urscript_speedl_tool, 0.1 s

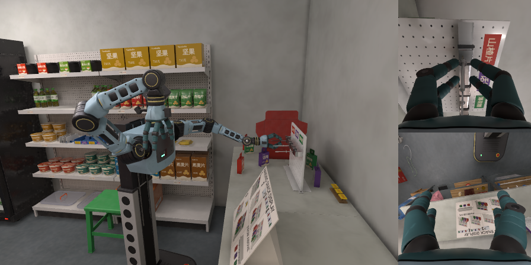R -154 239 825, 0 100 0, 35 0 94, 112, tips 19 -66 131, 19 66 131, -19 66 131, -19 -66 131. L 536 478 1549, 99 -3 -17, -3 -100 2, 19, tips 19 18 130, 19 -18 130, -19 -17 130, -19 17 130. Base. Camera 701, -1 25 97, 100 4 0

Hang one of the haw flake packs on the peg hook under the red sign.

speedl(in_tool([0.005, 0.002, -0.002, 0.00, 0.00, 0.00]), a=5) # right
rq_move(0) # right
set_thumb([0.000, 0.000, 0.000]) # right
set_index([0.000, 0.000, 0.000]) # right
set_middle([0.000, 0.000, 0.000]) # right
set_ring([0.000, 0.000, 0.000]) # right
speedl(in_tool([0.004, 0.011, -0.233, 0.13, -0.06, -0.07]), a=5) # left
rq_move(255) # left
set_thumb([0.000, -0.095, -0.028]) # left
set_index([0.000, 0.140, -0.049]) # left
set_middle([0.000, 0.142, -0.049]) # left
set_ring([0.000, -0.132, -0.049]) # left
set_base([0.000, 0.000, 0.00])
